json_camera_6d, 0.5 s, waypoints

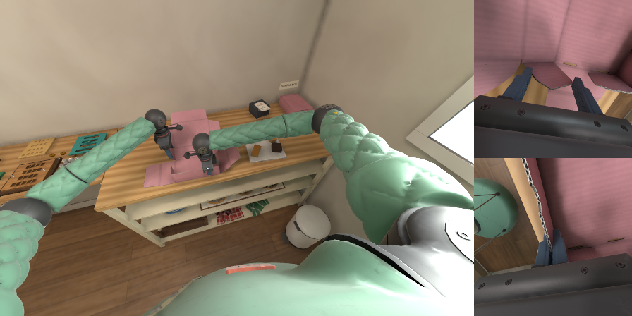R -145 73 823, -1 64 76, -24 -74 62, 3. L -361 -37 860, 0 65 76, 24 74 -63, 68. Base. Head -15 49. Camera 712, 0 -65 -76
{"right": {"position": [-0.145, 0.073, 0.823], "rotation": [-0.971, 0.178, -0.160, -0.240, -0.744, 0.624], "gripper": 0.003}, "left": {"position": [-0.361, -0.037, 0.860], "rotation": [0.971, -0.178, 0.158, 0.238, 0.739, -0.631], "gripper": 0.068}, "base": [0.000, 0.000, 0.000], "head": [-0.260, 0.855]}

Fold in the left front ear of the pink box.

{"right": {"position": [-0.145, 0.076, 0.826], "rotation": [-0.971, 0.181, -0.157, -0.240, -0.742, 0.626], "gripper": 0.000}, "left": {"position": [-0.349, -0.008, 0.821], "rotation": [0.971, -0.179, 0.155, 0.237, 0.742, -0.627], "gripper": 0.059}, "base": [0.000, 0.000, 0.000], "head": [-0.258, 0.855]}
